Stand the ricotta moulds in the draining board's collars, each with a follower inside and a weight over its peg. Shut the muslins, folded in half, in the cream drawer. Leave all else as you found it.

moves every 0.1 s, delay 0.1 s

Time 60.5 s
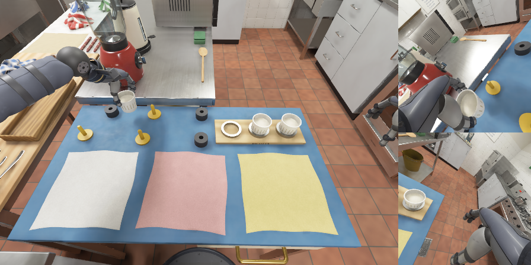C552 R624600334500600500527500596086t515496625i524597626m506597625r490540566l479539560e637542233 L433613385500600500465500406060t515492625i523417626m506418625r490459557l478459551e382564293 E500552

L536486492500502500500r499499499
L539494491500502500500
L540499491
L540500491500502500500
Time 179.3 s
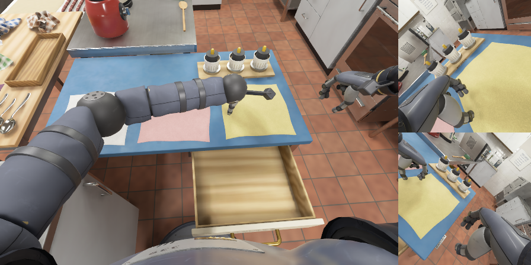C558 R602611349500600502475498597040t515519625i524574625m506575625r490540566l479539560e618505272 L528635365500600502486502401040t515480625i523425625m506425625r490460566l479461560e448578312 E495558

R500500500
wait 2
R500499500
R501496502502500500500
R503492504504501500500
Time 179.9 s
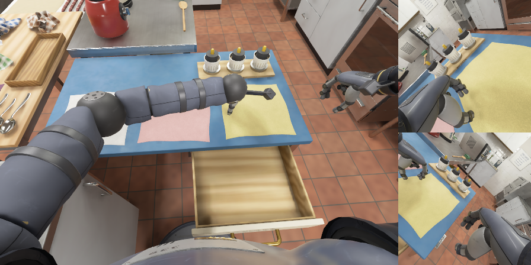C558 R602611349500600502475498597040t515519625i524574625m506575625r490540566l479539560e618505272 L528635365500600502486502401040t515480625i523425625m506425625r490460566l479461560e448578312 E495558

R506489505506502500500
R508486506508502500500
R509483507510503500500
R510481508512503500500
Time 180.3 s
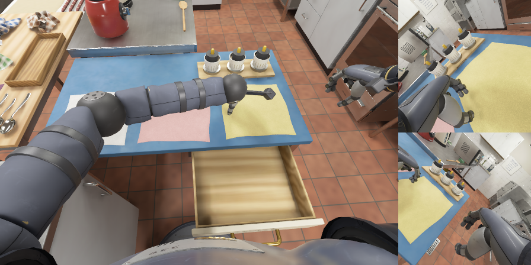C558 R605606351500599512478488597040t515519625i524574625m506575625r490540566l479539560e620505267 L528635365500600502486502401040t515480625i523425625m506425625r490460566l479461560e448578312 E495558

R511479509512504499500e513511476
R511478508512505499500e513513476
R511478507512505499500e513515476
R511479507513505498500e513519477
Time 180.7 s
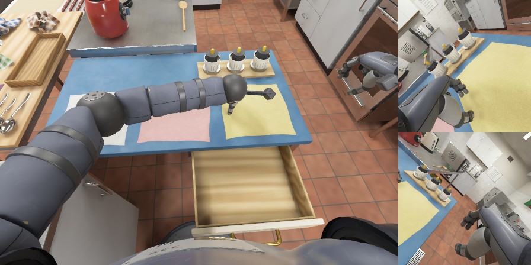C558 R609596356502595530484471594040t515519625i524574625m506575625r490540566l479539560e625510257 L528635365500600502486502401040t515480625i523425625m506425625r490460566l479461560e448578312 E495558

R509481507511506498500e513523478
R506483506510505499500e512525481
R502485505508504499500e511527484
R499487505506504498500e510529489
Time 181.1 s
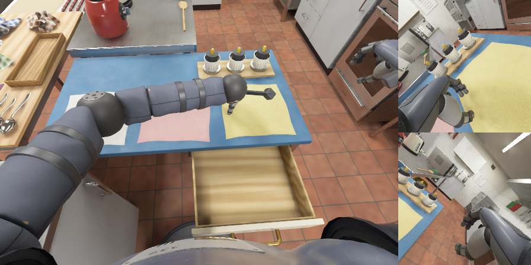C558 R613588359507589544490456589040t515519625i524574625m506575625r490540566l479539560e631519248 L528635365500600502486502401040t515480625i523425625m506425625r490460566l479461560e448578312 E495558

R494489506504503498500e509530493
R490492506503501498500e508529496
R489502507499501499500e507534504
R490518509492503501500e506539514
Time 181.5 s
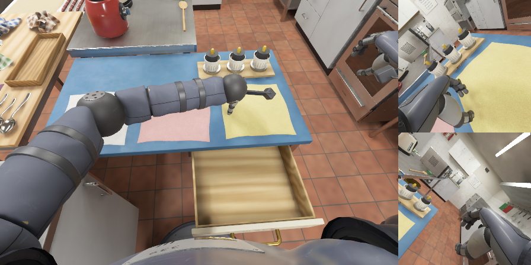C558 R611584362511587549492452587040t515519625i524574625m506575625r490540566l479539560e635531244 L528634365500600502486502401040t515480625i523425625m506425625r490460566l479461560e448578312 E495558

R488533510486502502500e503540524
R481539508483499503500
R473536504482495503500
R468529501483492502500e495525527 Le501500500
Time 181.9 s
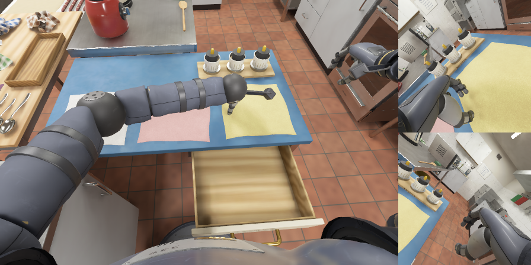C558 R604598364507595530494471595040t515519625i524574625m506575625r490540566l479539560e636547253 L528634365500600502486502401040t515480625i523425625m506425625r490460566l479461560e448578312 E495558

R467522499485490502500e494519526
R469516498488489502500e493513524
R473513497490490501500
R480510498492492501500
